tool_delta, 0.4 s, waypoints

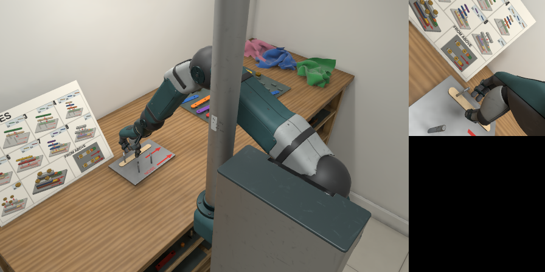R -231 882 967, 3 100 8, -79 -2 62, 29, tips 15 25 124, 24 69 125, 7 69 125. Base. Camera 924, 2 64 77, 100 -3 0

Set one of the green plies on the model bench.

R497501446500500500501t500500500i500501500m500501500 B500500500
